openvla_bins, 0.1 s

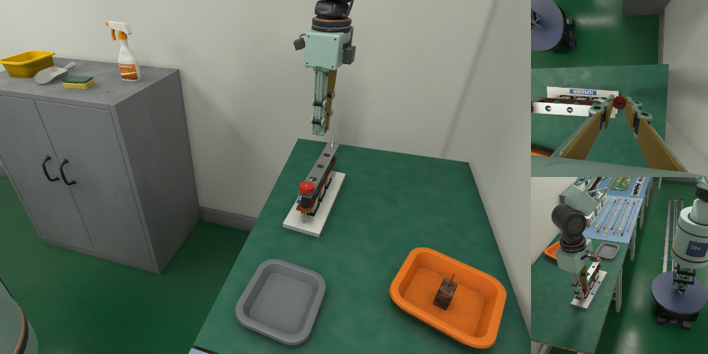R 152 -145 911, 0 83 56, 46 -50 73, 28. Base. Camera 543, 0 -83 -56

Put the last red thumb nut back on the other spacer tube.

132 128 122 127 106 113 0 128 128 128
